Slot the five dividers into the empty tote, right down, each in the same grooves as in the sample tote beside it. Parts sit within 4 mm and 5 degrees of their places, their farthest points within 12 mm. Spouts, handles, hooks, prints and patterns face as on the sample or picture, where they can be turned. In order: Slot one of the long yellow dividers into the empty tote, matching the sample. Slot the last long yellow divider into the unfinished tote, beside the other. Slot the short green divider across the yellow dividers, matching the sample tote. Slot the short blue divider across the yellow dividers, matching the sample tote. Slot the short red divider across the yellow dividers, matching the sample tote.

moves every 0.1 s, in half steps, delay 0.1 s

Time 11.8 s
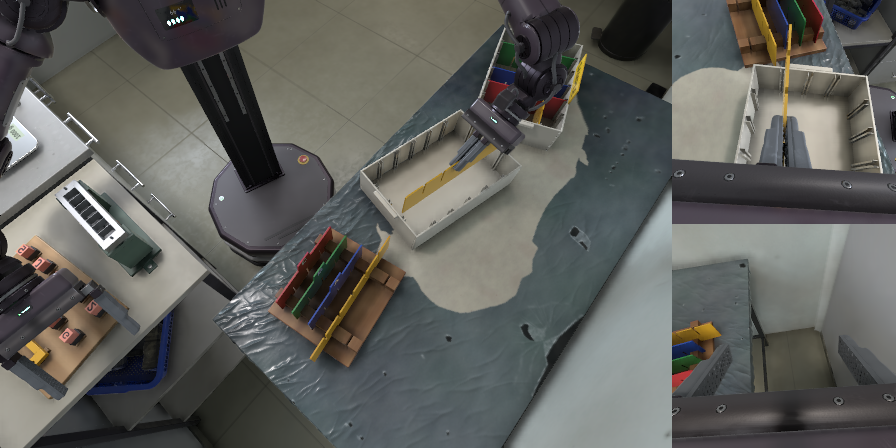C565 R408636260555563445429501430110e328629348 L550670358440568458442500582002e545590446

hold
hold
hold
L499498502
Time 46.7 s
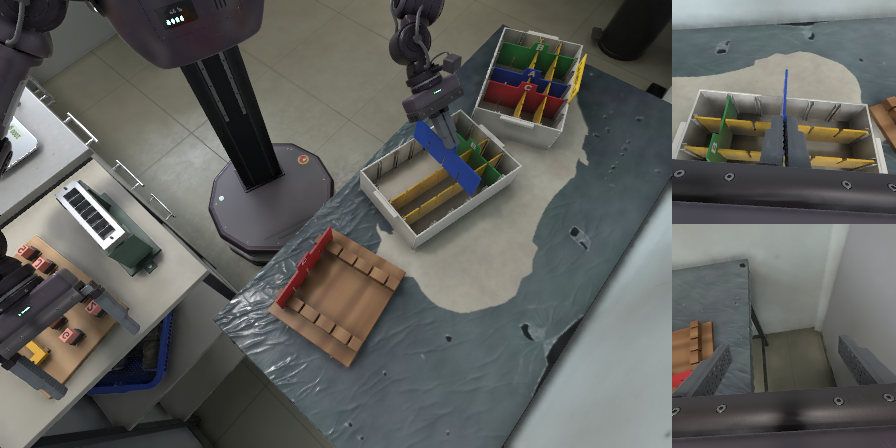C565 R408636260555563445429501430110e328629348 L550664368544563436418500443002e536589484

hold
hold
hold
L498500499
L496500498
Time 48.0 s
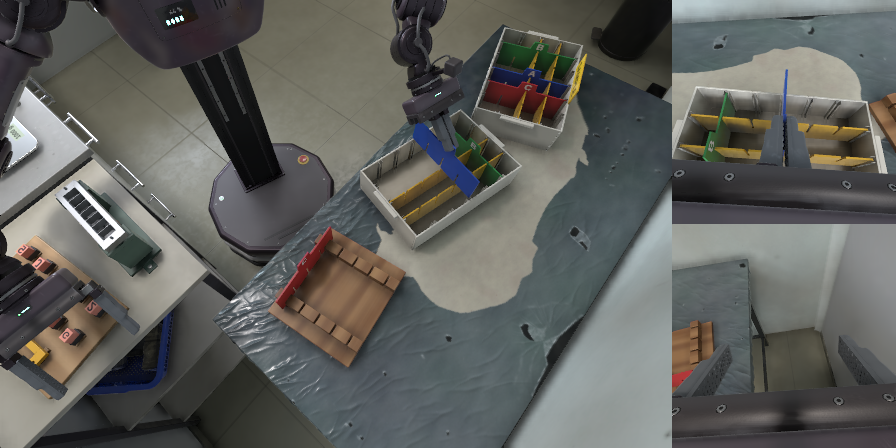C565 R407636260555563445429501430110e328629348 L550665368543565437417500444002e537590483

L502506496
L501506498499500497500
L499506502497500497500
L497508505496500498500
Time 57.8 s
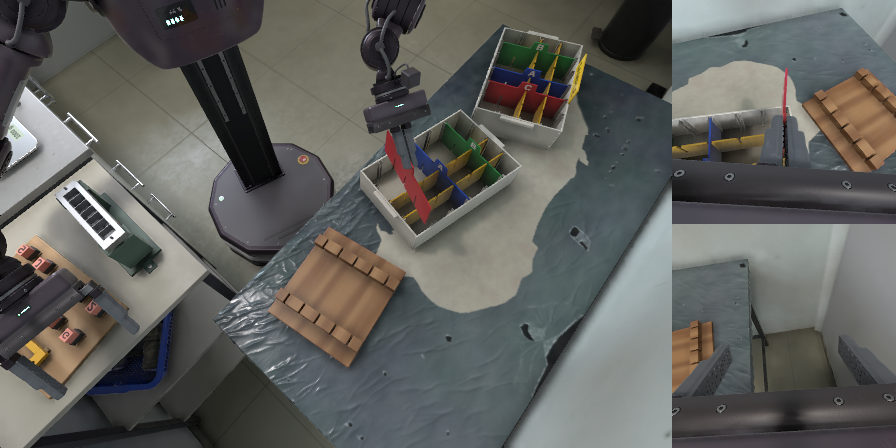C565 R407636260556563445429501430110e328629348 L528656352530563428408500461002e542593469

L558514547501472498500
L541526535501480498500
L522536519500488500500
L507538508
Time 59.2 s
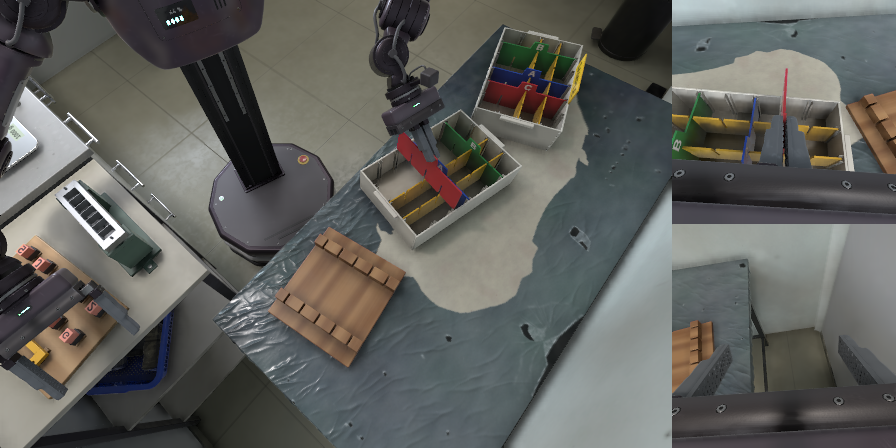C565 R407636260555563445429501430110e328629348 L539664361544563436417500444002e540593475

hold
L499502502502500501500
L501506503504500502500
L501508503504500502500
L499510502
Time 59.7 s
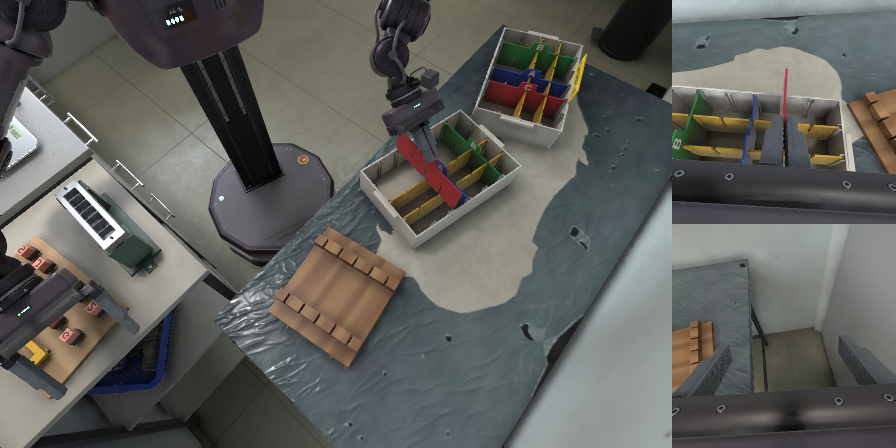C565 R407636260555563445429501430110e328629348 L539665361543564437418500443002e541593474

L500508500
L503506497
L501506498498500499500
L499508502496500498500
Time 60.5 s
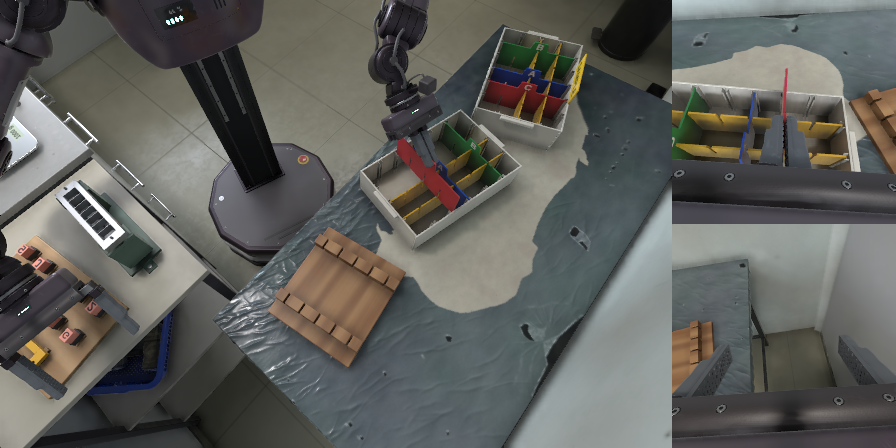C565 R407636260555563445429501430110e328629348 L539669361544563436417500444002e541595473

hold
hold
L499520502
L499540502
L499552502e508514473
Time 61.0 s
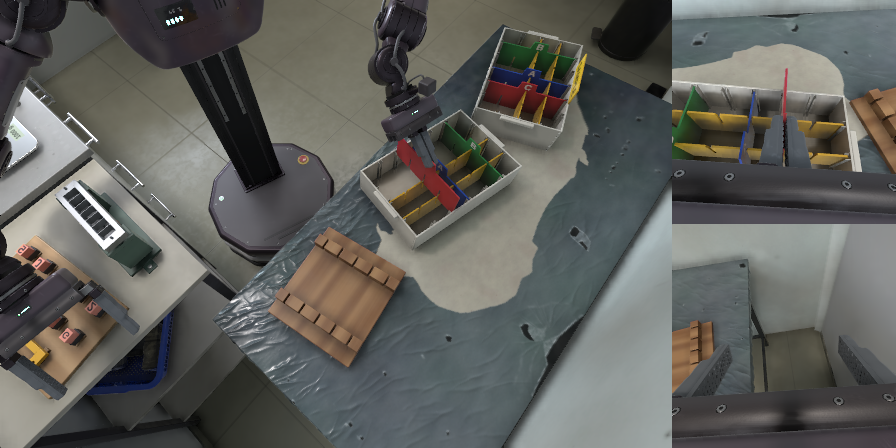C565 R407636261556563445429501430110e328629348 L539671361544563436417500444002e541595473

L499552502e507516470
L499546502e506516474
L499540502
L499532502
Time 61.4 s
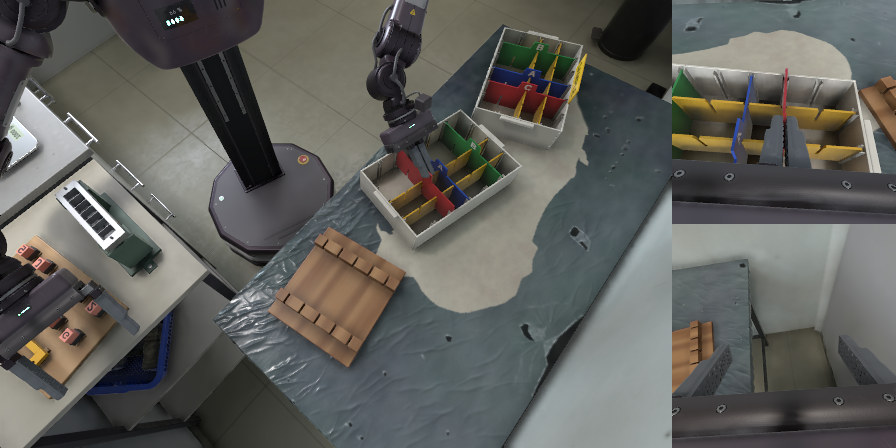C565 R407636260555563445429501430110e328629348 L539681361544563436417500444002e542598468

L498524504
L498514504
hold
L498508504502500501500
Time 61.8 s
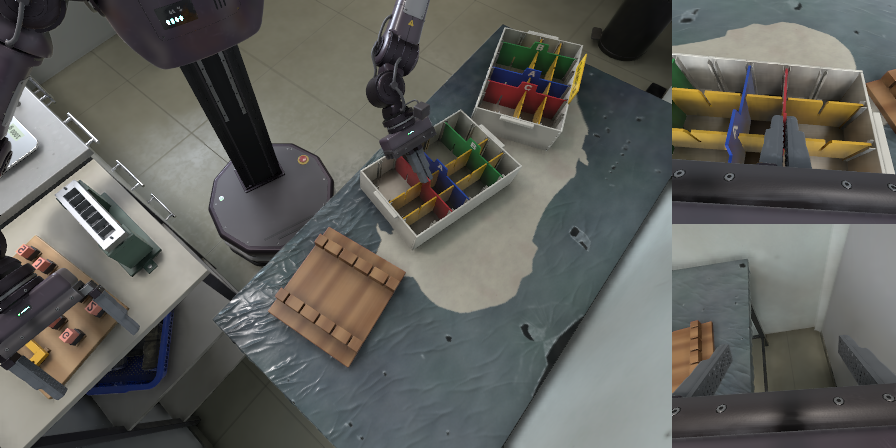C565 R407636261556563445429501430110e328629348 L539685361544563436417500444002e542600466

hold
hold
L498506504500500500500
L498502504500500500528
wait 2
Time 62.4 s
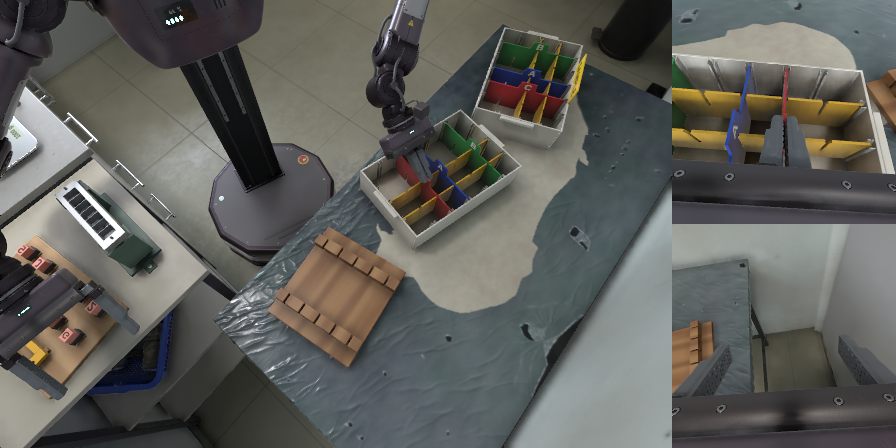C565 R407636260555563445429501430110e328629348 L539685361544563436417500444002e542600466

hold
hold
hold
hold
hold
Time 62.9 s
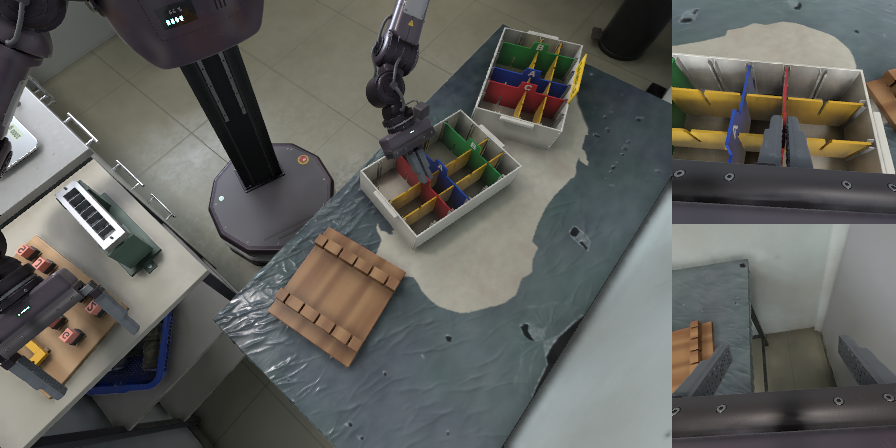C565 R407636260555563445429501430110e328629348 L539685361544563436417500444012e542600466

hold
hold
L501494503
L497474507
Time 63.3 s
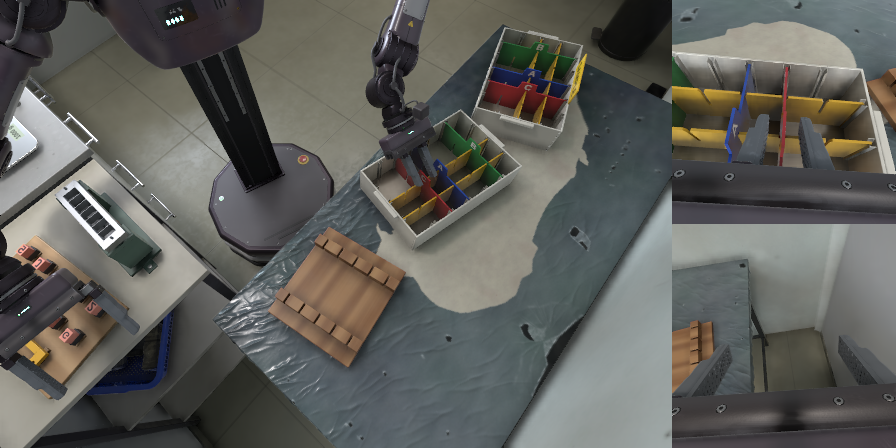C565 R407636260555563445429501430110e328629348 L539685361544563436417500444030e542600466

L492450516500502500500
L491434533505508503500
L492428549513516506500
L492434565516524508500
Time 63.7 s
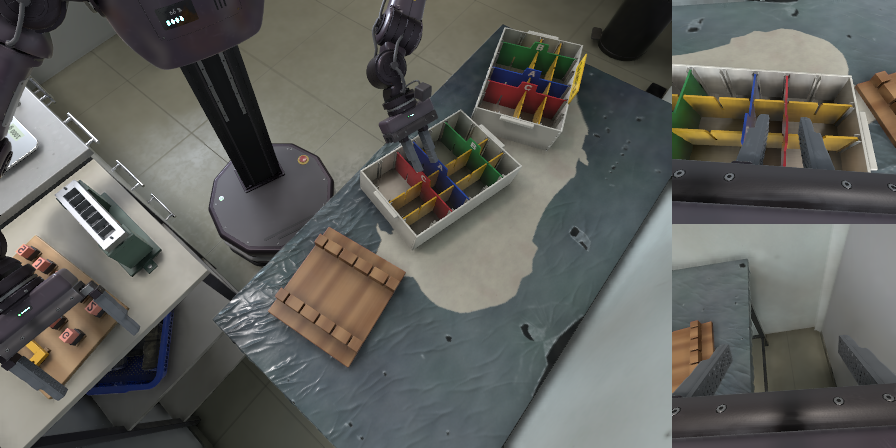C565 R407636260556563445429501430110e328629348 L538674366540565436415501447030e540595474

L494442574520528509500
L496448575522528510500
L497452573522526510500e451486563
L496460560518522508500e462496544
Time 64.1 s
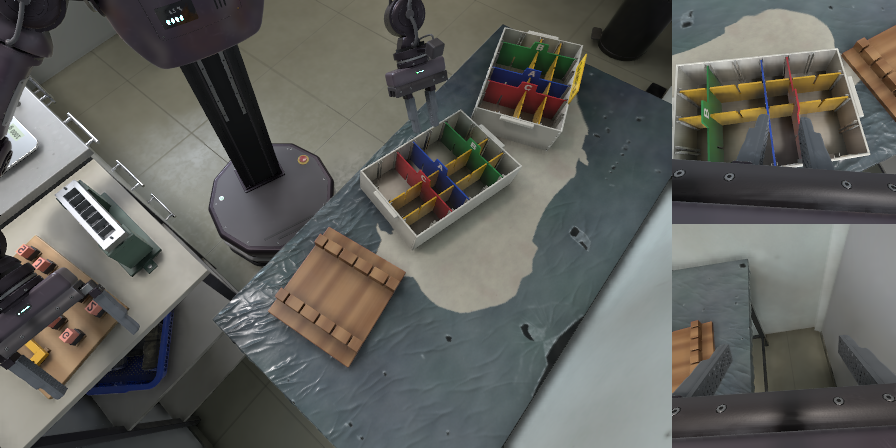C565 R407636261556563445429501430110e328629348 L537660383521578441405501468030e527585497

L498470543513516506500
L499484522507508503500
L499496506
hold
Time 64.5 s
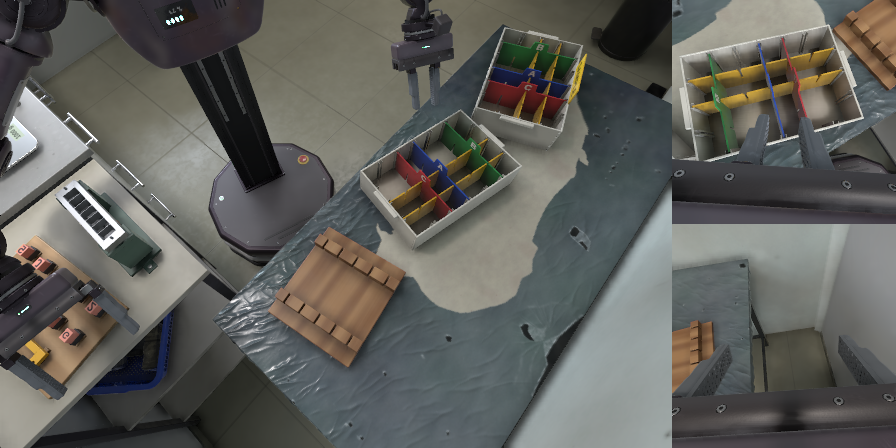C565 R407636261555563445429501430110e328629348 L536656389515582444403501475030e523585501

hold
hold
hold
hold
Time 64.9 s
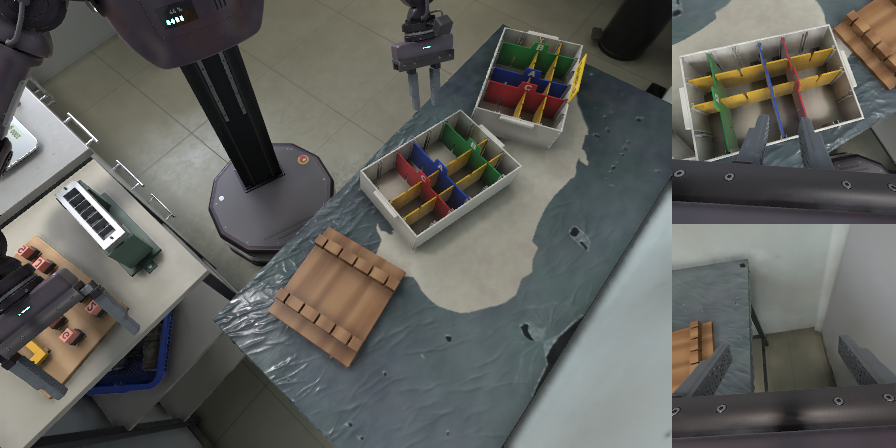C565 R407636261555563445429501430110e328629348 L536656389515582445403500475030e523585501

hold
hold
hold
hold
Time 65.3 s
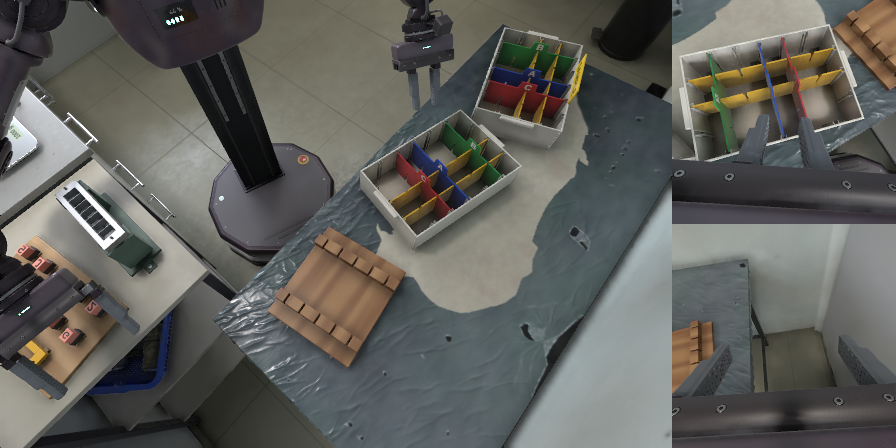C565 R407636260555563445429501430110e328629348 L536657389515582445403500475030e523585501

done
